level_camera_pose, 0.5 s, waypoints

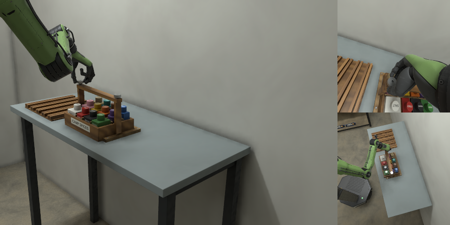R -366 374 1523, -12 99 7, 89 7 45, 29, tips 15 22 124, 24 65 125, 6 67 125, -10 40 62. Base. Camera 557, 1 32 95, 100 -4 0
R408593631488599507589507545029t500500500i500500500m500500500r500500500 B500500500

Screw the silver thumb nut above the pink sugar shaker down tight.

R407593631522597497530496595020t500505500i500498500m500497500r500500504
